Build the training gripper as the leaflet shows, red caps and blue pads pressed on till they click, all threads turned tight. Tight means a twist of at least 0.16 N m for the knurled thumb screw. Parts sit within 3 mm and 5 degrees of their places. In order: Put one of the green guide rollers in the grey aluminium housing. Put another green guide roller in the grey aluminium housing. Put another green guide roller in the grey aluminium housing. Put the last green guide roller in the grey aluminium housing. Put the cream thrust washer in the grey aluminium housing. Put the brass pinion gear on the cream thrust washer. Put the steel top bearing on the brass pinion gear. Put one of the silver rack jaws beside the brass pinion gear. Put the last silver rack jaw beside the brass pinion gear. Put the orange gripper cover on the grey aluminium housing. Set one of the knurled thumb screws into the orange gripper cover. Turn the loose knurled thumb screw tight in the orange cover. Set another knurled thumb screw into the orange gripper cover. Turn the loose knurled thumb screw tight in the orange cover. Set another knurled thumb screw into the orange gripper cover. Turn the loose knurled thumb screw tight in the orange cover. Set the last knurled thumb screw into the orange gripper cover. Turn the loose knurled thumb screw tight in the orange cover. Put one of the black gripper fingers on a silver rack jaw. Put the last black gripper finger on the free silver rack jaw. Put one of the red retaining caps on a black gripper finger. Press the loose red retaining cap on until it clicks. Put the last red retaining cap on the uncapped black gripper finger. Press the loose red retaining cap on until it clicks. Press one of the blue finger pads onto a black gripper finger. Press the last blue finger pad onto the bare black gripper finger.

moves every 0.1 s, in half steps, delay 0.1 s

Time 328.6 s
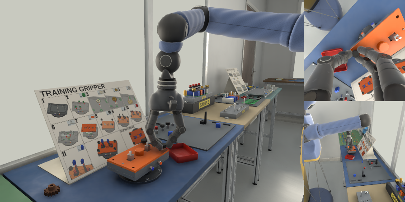C511 R511566412496600500400496491010t500484676i515517678m485515677e558451505

hold
R500498497t500512495i500491497m500493497
Rt500505498i500496499m500497499
Rt500499500i500501500m500501500
Rt500498500i500502500m500502500
Rt500497500i500503500m500503500
R500498497500500500500t500497500i500504500m500505500
Rt500494500i500506500m500507500
Ri500504500m500507500
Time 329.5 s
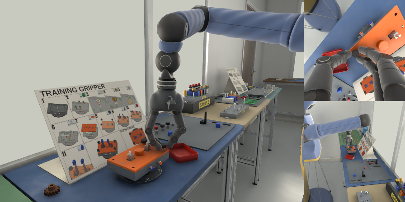C511 R511566412496600500400496492018t500480677i515521678m485518678e558451505

Ri500501500m500504500
Rt500499500
R501498498500498500500
R501496498500468500500
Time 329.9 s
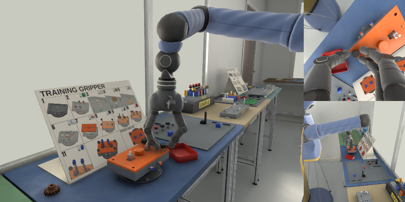C511 R511566412496600500400496491026t500475677i515523678m485523678e558451505

R501494498500432500500e509490505
R500494500502412501500
R498494499502406501500
R498494499500406500500e507488501
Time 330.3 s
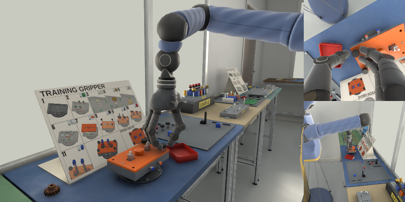C511 R511566412496600498417496444026t500475677i515523678m485523678e559448506

R498496499501408498500
R497498498500408500500
R497498498500408500500e502484494
R497498500502408501500
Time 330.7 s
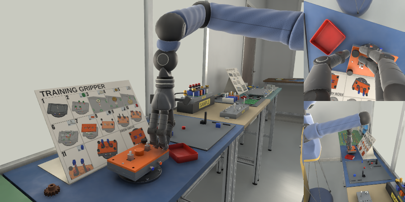C511 R510565412499600496473496404026t500475677i515523678m485523678e560444505

R497496498502406501500
R498498496500404500500e497482488
R498498496500402500500
R498498496502404501500
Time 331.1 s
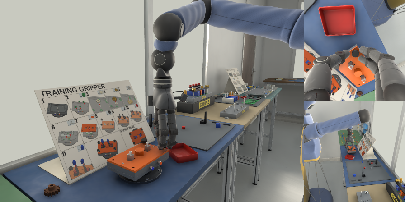C511 R510565412501600497542496409026t500475677i515523678m485523678e559439502

R499498494502404501500e493476479
R499498494502402501500
R499498494502404501500
R499498494501404498500e493476477
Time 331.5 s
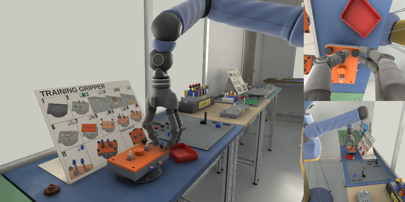C511 R509565412502600499592497461026t500475677i515523678m485523678e558434497

R499496494501404498500
R499498494502400501500
R502498494500398500500e499472479
R502498494500398500500
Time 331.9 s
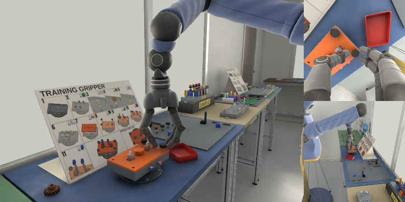C511 R509565411503600501594497533026t500475677i515523678m485523678e556428492

R504498495500400500500
R502498497502400501500e501472483
R502498497502400501500
R504498495500400500500
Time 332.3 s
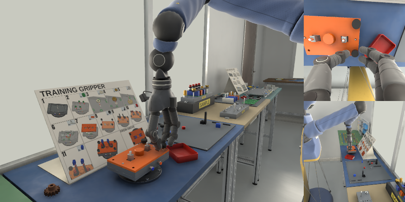C511 R510565411501600504546496589026t500475677i515523678m485523678e556421487

R504498495500402500500e507476488
R504498498500404500500
R504498498500404500500
R503500500500404500500e507482491
